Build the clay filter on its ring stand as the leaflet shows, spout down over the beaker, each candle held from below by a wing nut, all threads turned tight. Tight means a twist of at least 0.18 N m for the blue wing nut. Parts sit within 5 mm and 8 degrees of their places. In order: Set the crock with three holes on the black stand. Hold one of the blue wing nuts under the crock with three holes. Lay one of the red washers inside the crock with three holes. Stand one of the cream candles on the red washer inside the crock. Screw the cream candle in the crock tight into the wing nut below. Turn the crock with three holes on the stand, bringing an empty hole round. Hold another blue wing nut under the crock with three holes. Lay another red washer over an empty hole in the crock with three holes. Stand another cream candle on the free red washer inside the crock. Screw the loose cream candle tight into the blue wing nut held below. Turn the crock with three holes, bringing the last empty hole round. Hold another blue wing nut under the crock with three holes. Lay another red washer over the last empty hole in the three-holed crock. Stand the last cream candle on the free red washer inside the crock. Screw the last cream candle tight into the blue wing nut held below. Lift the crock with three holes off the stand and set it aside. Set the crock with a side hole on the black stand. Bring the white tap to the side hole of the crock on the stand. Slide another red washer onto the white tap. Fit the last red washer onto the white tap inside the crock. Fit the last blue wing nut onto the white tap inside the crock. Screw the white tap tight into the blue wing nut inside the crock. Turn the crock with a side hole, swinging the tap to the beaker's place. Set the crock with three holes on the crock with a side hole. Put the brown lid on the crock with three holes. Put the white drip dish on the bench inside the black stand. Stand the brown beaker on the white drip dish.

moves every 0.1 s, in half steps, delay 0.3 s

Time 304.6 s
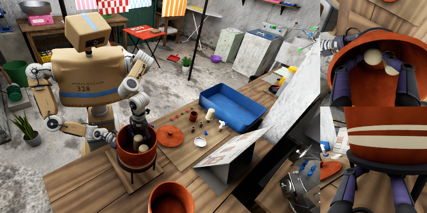C540 R486699389590496457457502410000t500495644i500509646e369689420 L491671386500600500589500454044t500529646i500469646e490596445

L497498503501388502500e491522486
L498498504501402502500t500499500i500503500e494512492
L498498504500438500500t500490498i500514497
L498498504500490500500t500480495i500529492
L500500506500552500500t500475491i500538485
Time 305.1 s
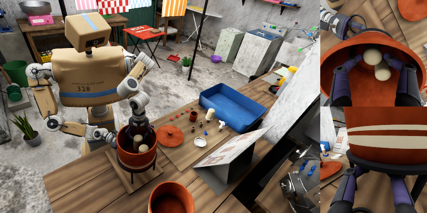C540 R486699388590496457457502410000t500495644i500509646e369689420 L491671386500600500597500525049t500532646i500466647e490598444

L500498506499594498500t500483495i500528491
L498498504499610498500t500490497i500518495
L500500503500604500500t500495499i500510498e497498500
L500500503500562500500t500499500i500503500
L500500506500512500500t500501500i500499500
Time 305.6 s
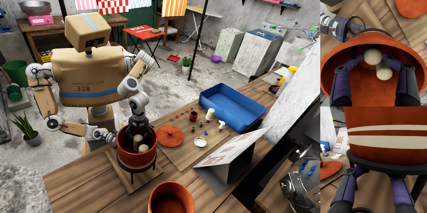C540 R486699389590496457457502410000t500495644i500509646e369689420 L491671386500600499598500480041t500528645i500470646e490595445

L498498504500450500500t500502500i500498500
L498498504500406500500
L497498503500390500500e494522487
L498498504500398500500t500500501i500502500e495512494
L498498504500442500500t500493499i500513498
